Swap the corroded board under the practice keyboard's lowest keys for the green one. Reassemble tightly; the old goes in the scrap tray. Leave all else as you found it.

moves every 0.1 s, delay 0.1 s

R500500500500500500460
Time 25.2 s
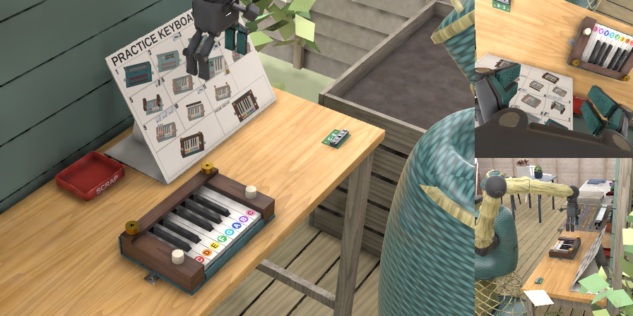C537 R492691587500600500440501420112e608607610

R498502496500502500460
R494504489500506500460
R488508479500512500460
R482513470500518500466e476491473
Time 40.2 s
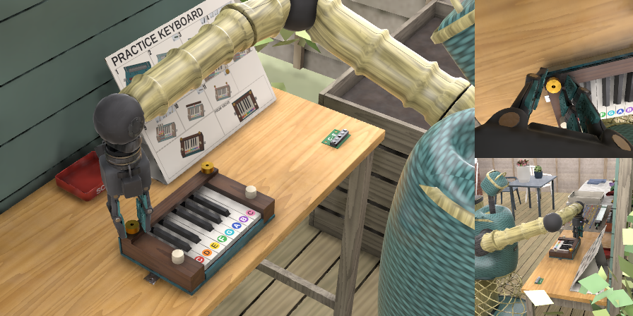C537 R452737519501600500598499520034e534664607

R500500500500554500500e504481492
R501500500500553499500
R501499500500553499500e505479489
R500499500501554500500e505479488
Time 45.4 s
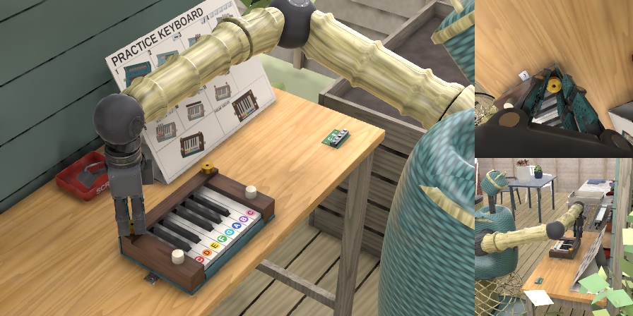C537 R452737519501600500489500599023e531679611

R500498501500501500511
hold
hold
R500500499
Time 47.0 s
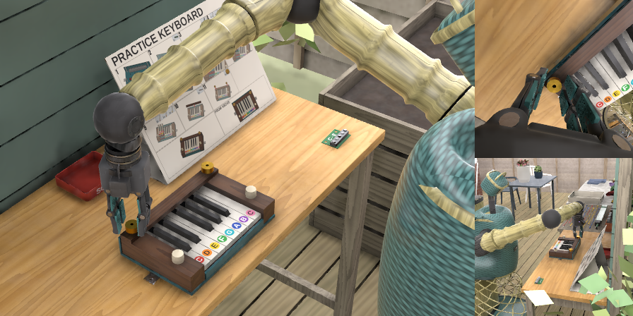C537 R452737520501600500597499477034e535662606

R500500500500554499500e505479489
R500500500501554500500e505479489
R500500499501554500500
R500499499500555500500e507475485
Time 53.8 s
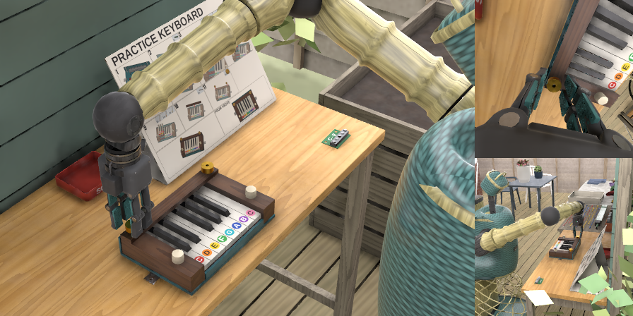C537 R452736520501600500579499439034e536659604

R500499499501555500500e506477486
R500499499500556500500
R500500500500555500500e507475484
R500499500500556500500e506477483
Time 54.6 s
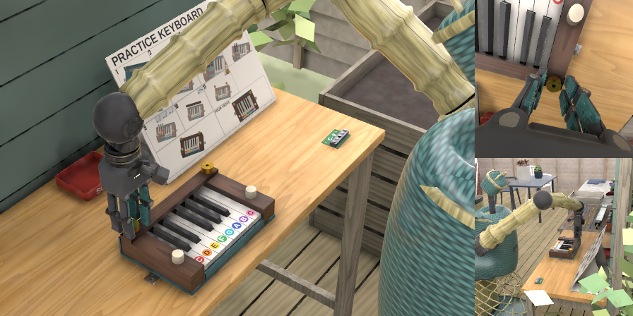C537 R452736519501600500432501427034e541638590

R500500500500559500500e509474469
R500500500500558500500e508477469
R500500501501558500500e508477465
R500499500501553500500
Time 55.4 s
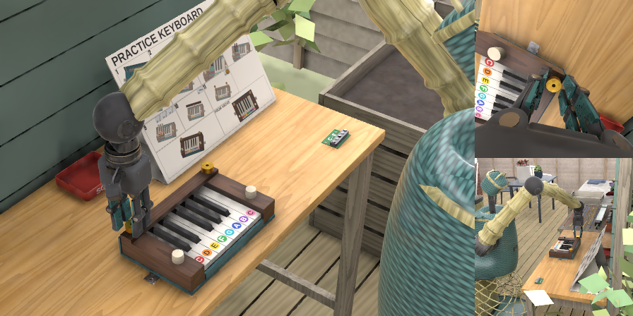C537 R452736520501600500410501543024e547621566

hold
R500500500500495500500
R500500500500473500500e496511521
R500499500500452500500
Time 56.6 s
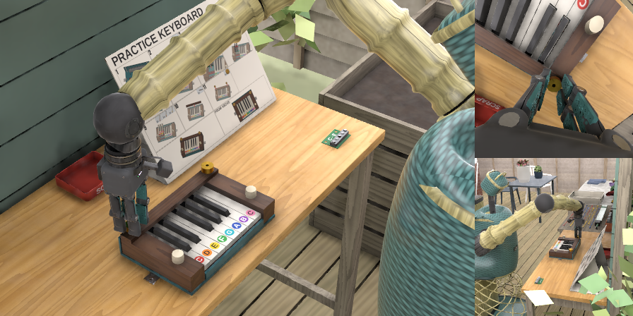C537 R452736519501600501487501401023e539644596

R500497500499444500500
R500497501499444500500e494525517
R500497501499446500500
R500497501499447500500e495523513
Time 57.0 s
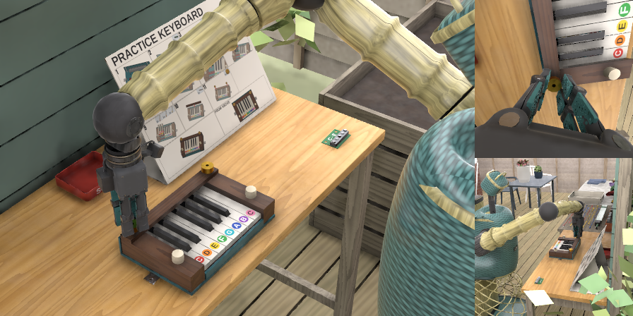C537 R452736519501600500556500417023e537653601

R500497501499447500500e495523512
R500496501499447500500e495521510
R500496501500447501500e496520509
R500496501500446501500e496519508
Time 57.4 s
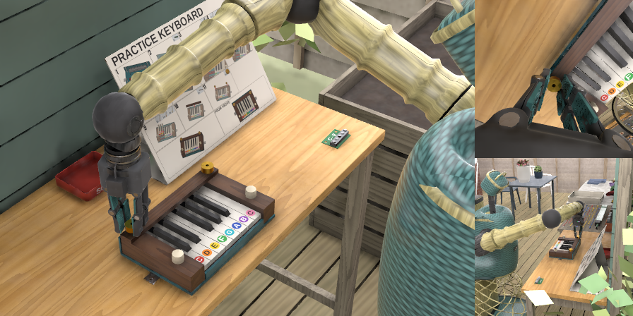C537 R452736519501600500598499482023e534662606

R500496501499446500500e496518507
R500496501499447500500e497516506
R500496501500447501500e497516505
R500496501500447501500e497516505
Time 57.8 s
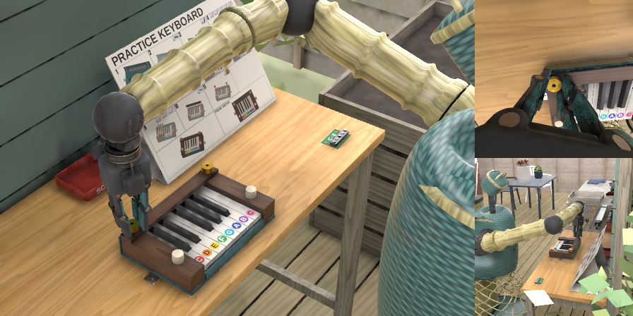C537 R452735519501600500575499566023e532673609

R500499501500447500500e496515503
R500500501500447500500e496514502
R500500501500447500500e497513502
R500500501500461500500
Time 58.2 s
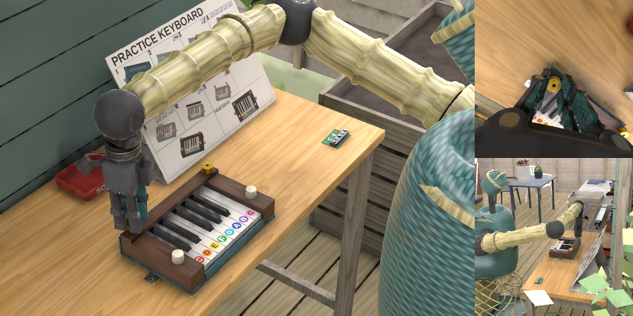C537 R452735519501600500515500599023e531678611

R500501500500481500500
hold
hold
R499493499500504500500e499498498
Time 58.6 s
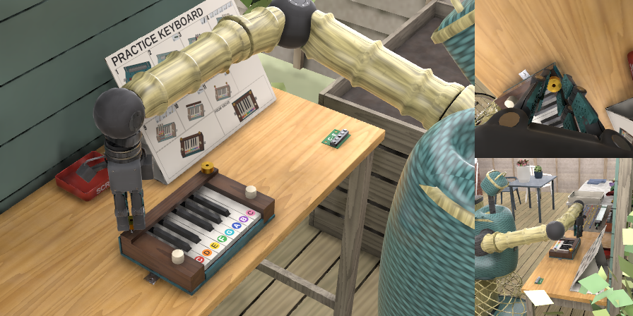C537 R452735520501600500489500599023e531680611

R497487501500510500500e500494497
R489490507500525500500e500491496
R481497513501540499500e500491495
R477503516500547499500e499492494
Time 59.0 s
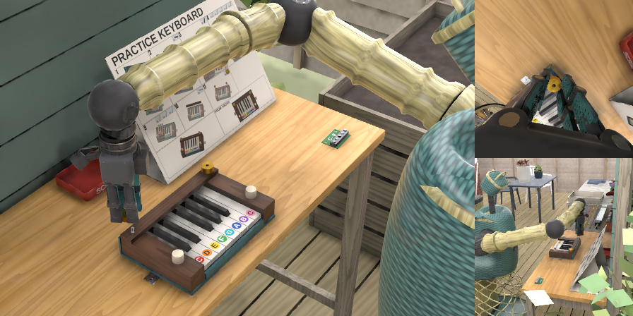C537 R449731522501600500516500599023e531678610

R477507517500548500500e499494495
R477507517501549501500e498496495
R477508517501549501500e497496494
R477510516501549500500e497496493
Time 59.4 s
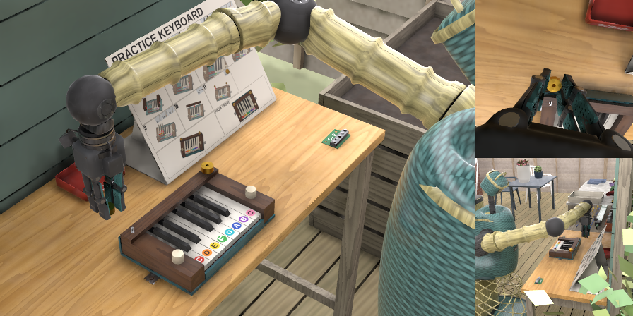C537 R437735530501600500583499556023e530675607

R478511515500549500500e496497492
R478512515501549501500e496498492
R478513516501549501500e494500491
R479514515501548500500e495501491
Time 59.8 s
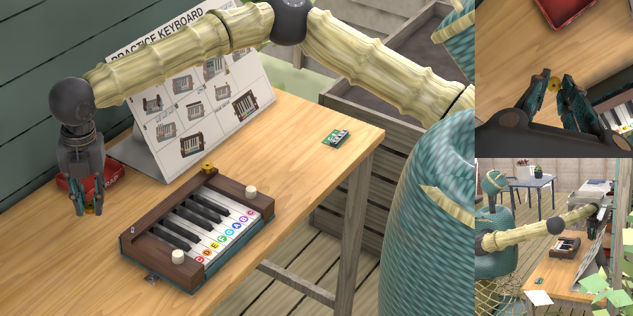C537 R429739536501600500600499495023e528674604

R480516514500548500500e493502490
R483518512500547500500e495502492
R486519510501543501500e495503493
R492517505501529501500e496504496
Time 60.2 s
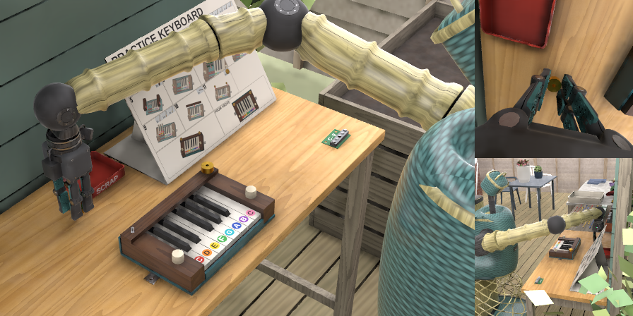C537 R420748542501600500567499426023e525676599

R498513502500514500500
R500507500500505500500
hold
hold
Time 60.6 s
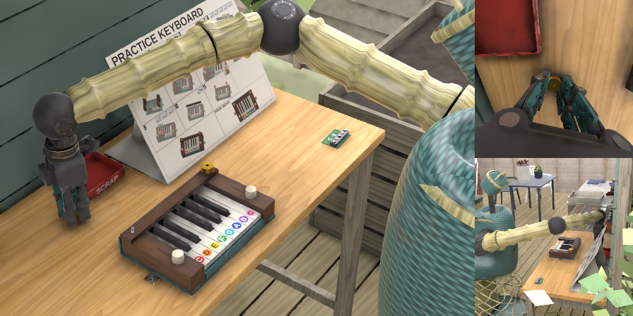C537 R419752543501600500557500418023e524677599

hold
R501500500500500500510
R501500500500500500509
hold
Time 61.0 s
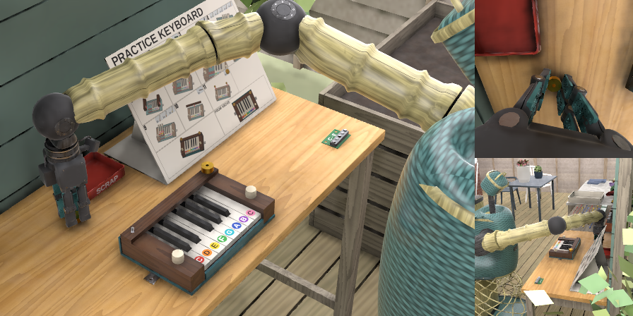C537 R420752543501600500557500418030e524677599

hold
hold
hold
R500492500
R502484501500503500504
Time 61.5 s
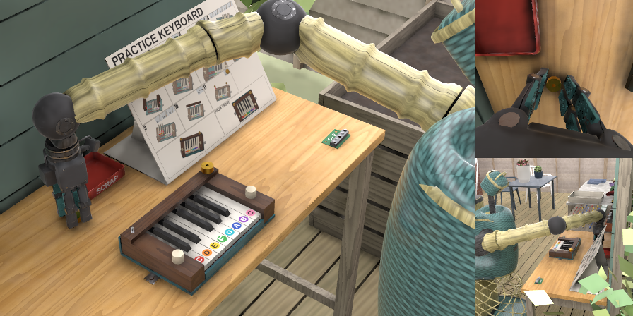C537 R420752543501600500557500418032e524677599

R511479503500515500500e511483507
R523478507500529500500e518476515
R534478512500540500500e527469522
R542479514500546500500e533464524
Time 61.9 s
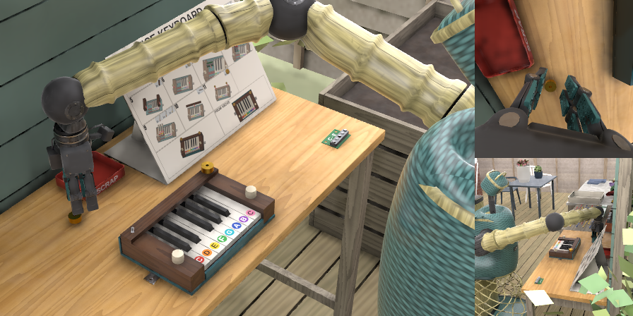C537 R428742546500600500523500403036e532666605

R546481515500548499500e537462523
R547483515500548499500e538462520
R548485515500549499500e540462517
R548487515500549499500e541463514
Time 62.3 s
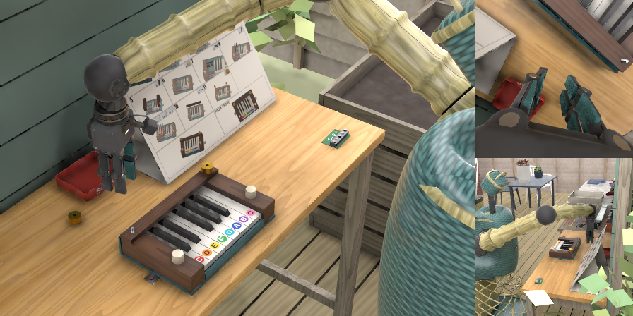C537 R448735552500600501453500412036e548649614

R548488516500549499500e542463511
R548489516500548499500e543462507
R548490515499548499500e543463504
R548492515499548499500e544465501
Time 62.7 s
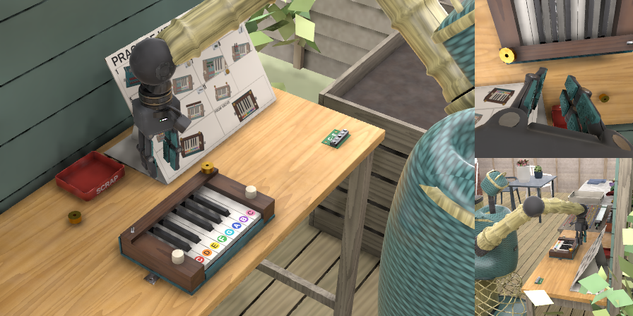C537 R468730559500600500407500464036e567633617

R545495514500544499500e541468498
R539499513500538499500e534474495
R527504509500529499500e523481494
R517507506500521499500e512489495
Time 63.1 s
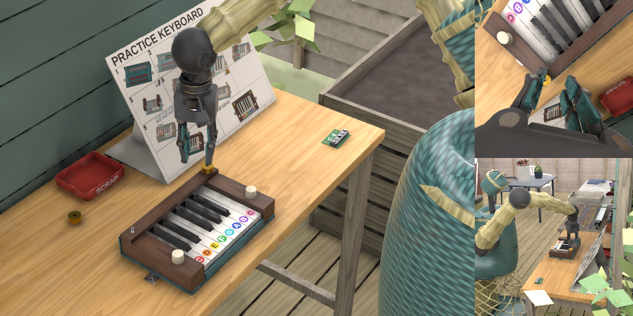C537 R484729565500600500401500516036e580623617

R508505502500511499500
hold
hold
hold
R499502500
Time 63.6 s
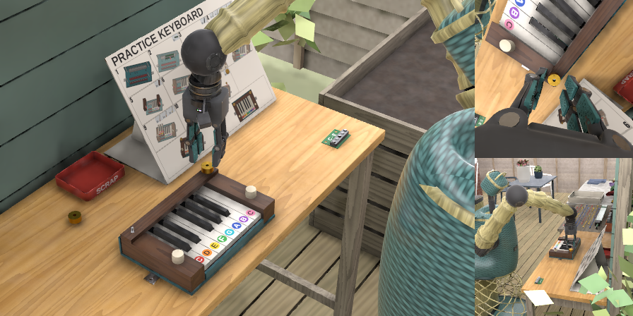C537 R487731566500600500405500530036e583620615

R499504501
R500508501
R500511500
R500512500
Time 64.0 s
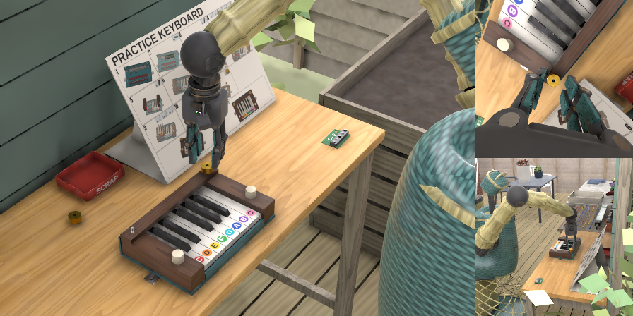C537 R486733566501600500405501530036e582621615

R500511500
R500508500
R500504500
hold
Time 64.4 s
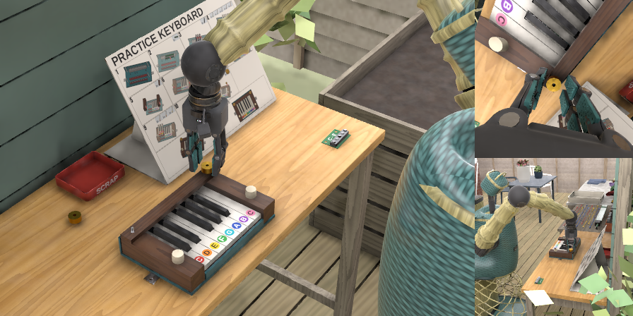C537 R486737566501600500405501530036e580622615

hold
hold
R500500499500500500464
hold
hold
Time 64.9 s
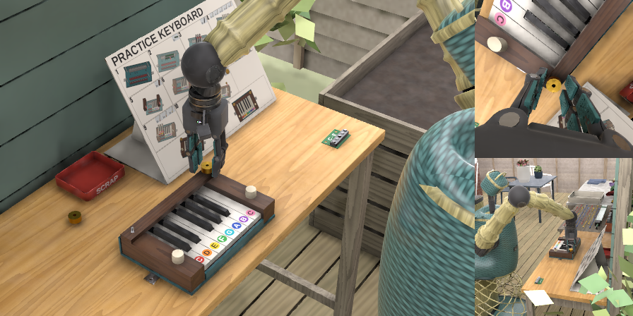C537 R486738566501600500405501530030e580622615

hold
hold
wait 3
R500499501500476500500e499515517
R500499501500451500500e499528531
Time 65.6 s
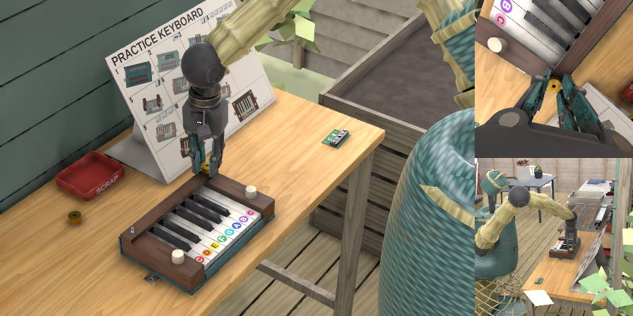C537 R486738566501600500405501530023e580622615

R500499501499443500500
R500499501499444500500e498530528
R499499501500444500500e498531527
R500499501499443500500
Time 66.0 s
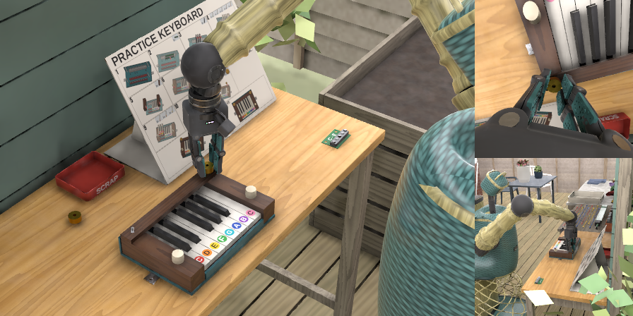C537 R486738566501600500411501455023e579633627

R500499501499443500500e498528521
R500499501500445500500e498527519
R500499501499445501500
R500499501499446501500e498524515
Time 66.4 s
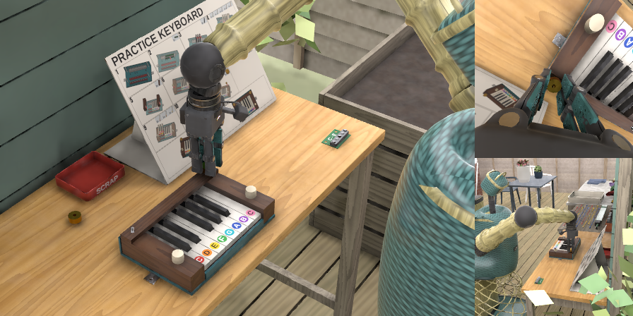C537 R486738566501600501474501403023e578645635

R500499501500447500500e497524514
R500499501500447500500
R500499501499447500500e498521511
R500499502499446500500e498523512
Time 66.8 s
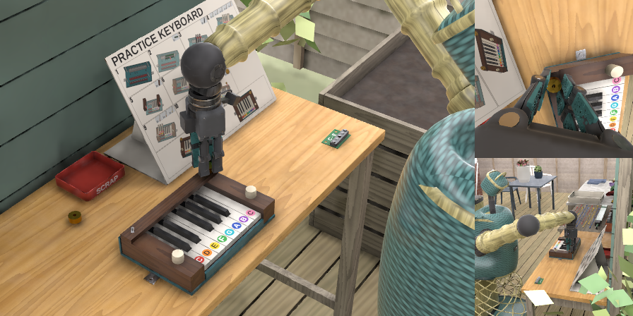C537 R486738565501600500551500414023e577655641

R500498502499447500500e498521510
R500498502500446500500e498520509
R500498502500447500500
R500498502500447500500e498518507
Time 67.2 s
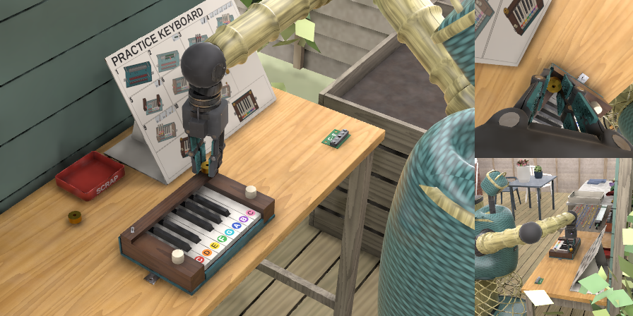C537 R486738565501600500597499477023e575664645

R500498502500447500500
R500498502500447500500e498519507
R500498502500447500500
R500498502500447500500e498516505
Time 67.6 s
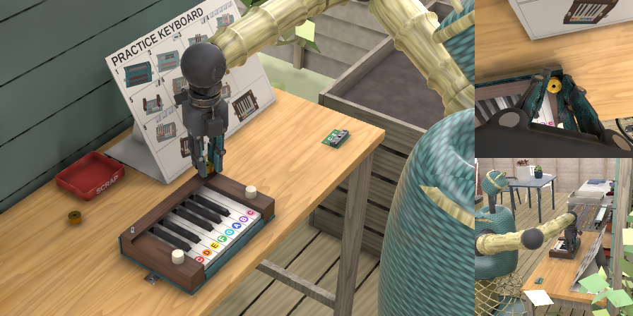C537 R486738565501600500579499561023e574673648

R500498502500446500500
R500498502500446500500e498515504
R500498502499447501500
R500498502499452500500e499513504
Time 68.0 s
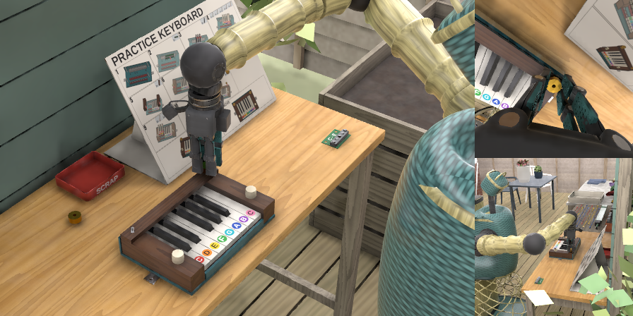C537 R486738565501600500521499598023e573678649

R500498502500470500500
hold
hold
R500498502500500500511
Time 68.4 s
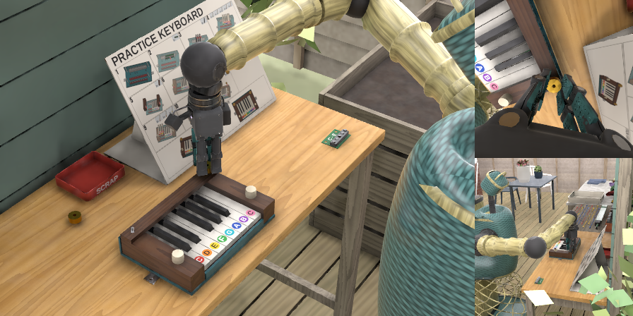C537 R486738565501600500475500597023e572682650

hold
hold
hold
hold
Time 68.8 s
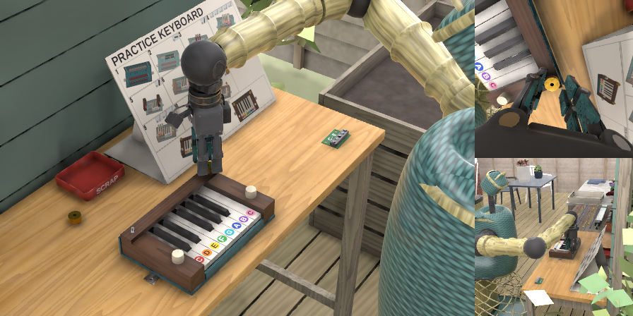C537 R487737566501600500475501597034e573682650

R500500499500514500500e500497499
R500500499500534500500e501492498
R500500499501547500500e502487497
R500500500501551500500e503486497
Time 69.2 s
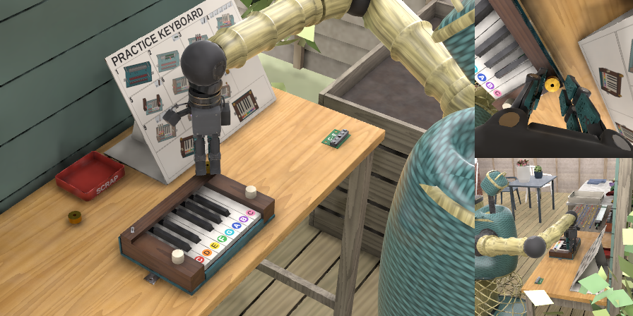C537 R486737566501600500498500600034e573680650

R500500500500551500500
R500499500500553500500e503484496
R500499499500554500500e503485496
R500500499500553500500e502485495
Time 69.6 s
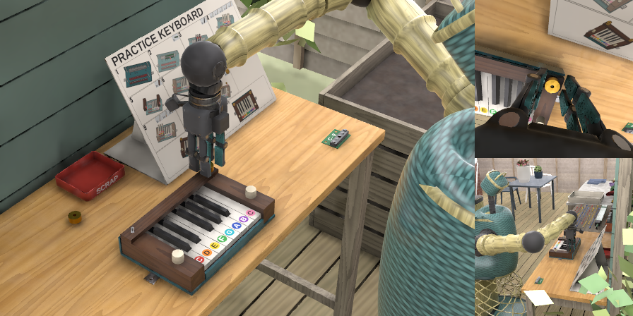C537 R486737566501600500569499573034e574673648

R500500500500553500500e503484495
R500499500500553500500e503482494
R500499499500554500500e503481493
R500499499500554500500e503481492
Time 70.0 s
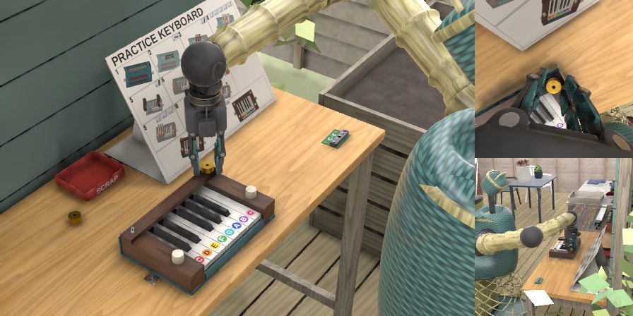C537 R486737566501600500600499502034e575666646

R500500500500554499500e503481492
R500500500500553499500e502481491
R500499499501553500500e503480491
R500499499501553500500
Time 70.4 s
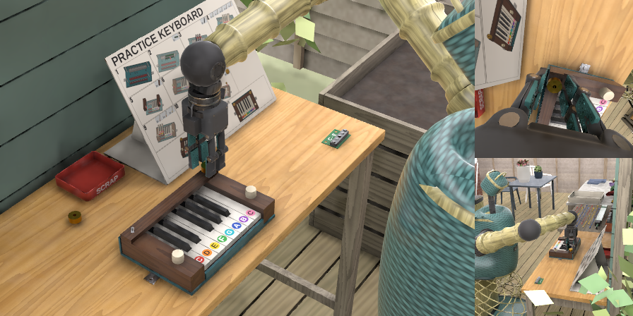C537 R486737566501600500563499422034e577656642

R500500500500554500500e504478489
R500500500500554500500e504479489
R500500500500554500500e503478487
R500499499500554500500e502476484
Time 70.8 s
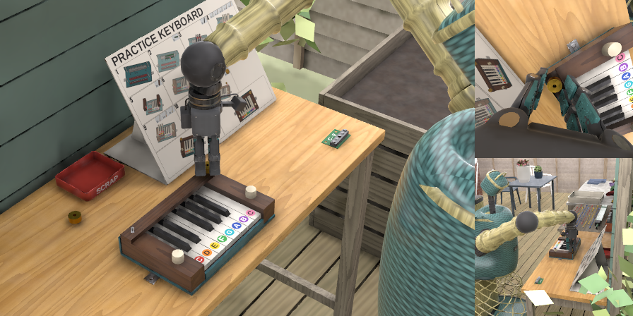C537 R486738566501600500498500400034e578649638

R500499499500553499500e502476483
R500499500500555499500e502475481
R500499500501556500500e502474479
R500500499501556500500
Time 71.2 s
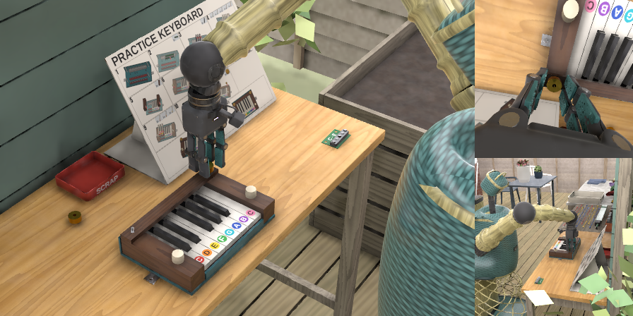C537 R486737566501600500419501441034e579635628

R500500499500557500500e502472474
R500499499500557500500e502472472
R500499500500547500500e502477475
R500499500501525500500
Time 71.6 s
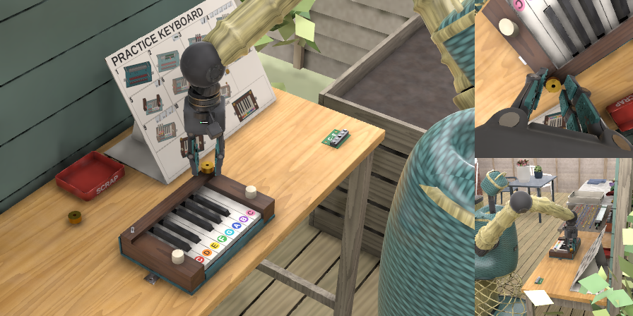C537 R486737566501600500402501520034e580623617

R500500500500507500466
hold
hold
hold
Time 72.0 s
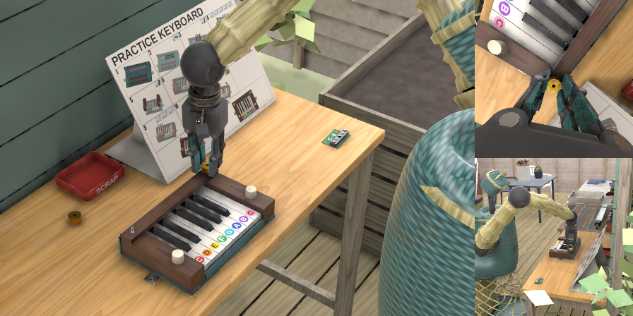C537 R486737566501600500406501533024e580623616

R500500500501488500500e499506507
R500500500500465500500
R500499500500448500500e498527529
R500499500499444500500
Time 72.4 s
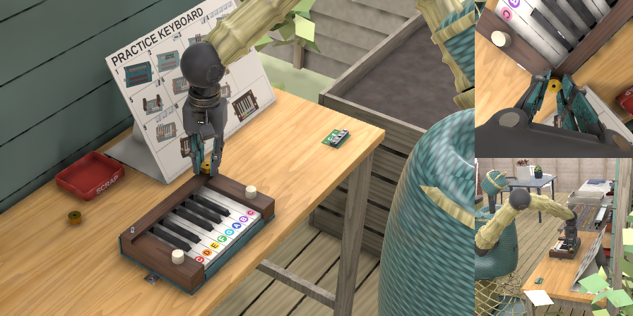C537 R486737566501600501400501500023e580629622

R500499500499444500500e498531528
R500499500499444500500
R500499500499444500500e498528522
R500499500499445500500e498528521
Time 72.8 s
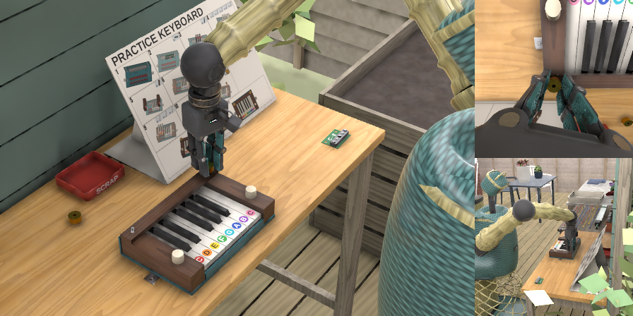C537 R486737566501600501433501425023e579641632

R500499500499446500500
R500499500499446500500e498525516
R500499500499446500500
R500499500499447500500e498524514
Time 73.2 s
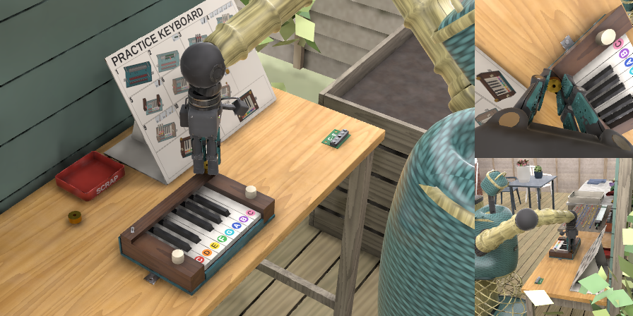C537 R486737565501600501508501400023e577651639

R500499500499447500500
R500499501499446500500e498523512
R500499501499446500500
R500499501499446500500e498522510
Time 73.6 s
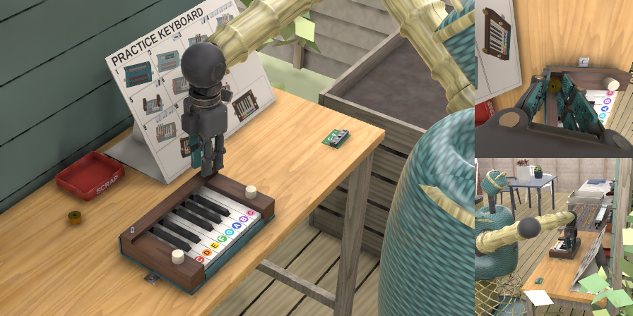C537 R486737565501600501577500437023e576660644

R499499500499446500500e497522509
R499499501499447500500e497520507
R499499501500446500500e497518506
R499499501500447500500e497517506
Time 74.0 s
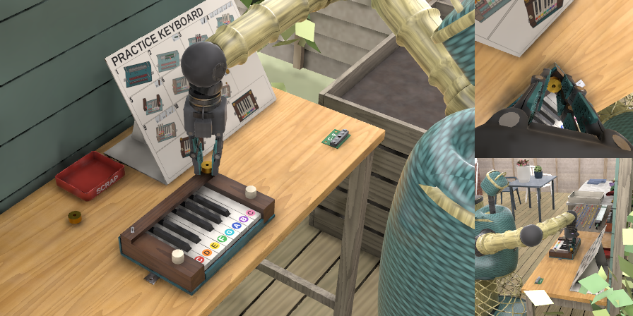C537 R486737565501600500600499502023e575667646

R499498501500447500500e497516505
R499498501500447500500
R499498501500447500500e497515504
R500498501500448500500
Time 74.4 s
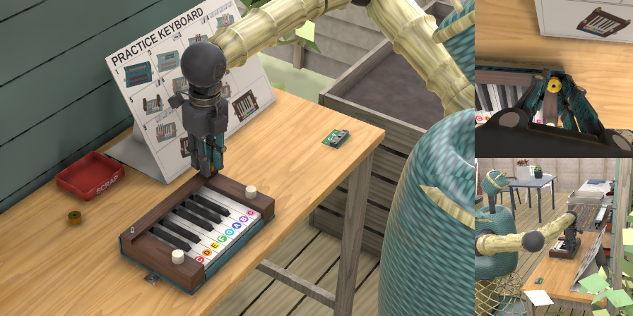C537 R486737565501600500561499579023e573676649

R499498501499449500500e498515504
R499498501499448500500e498516504
R499498501499454500500
R499498501500475501500
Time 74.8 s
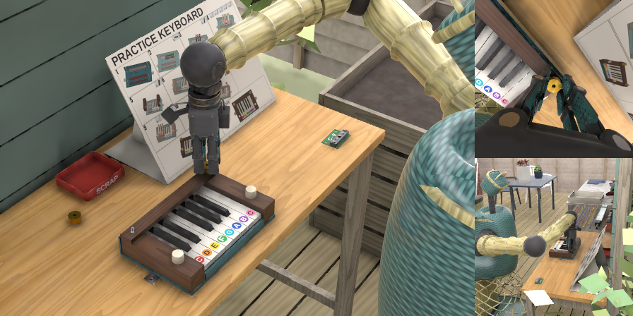C537 R486737565502600500498500600023e572681650

R499498501500492501500
hold
hold
R499498501500501500511
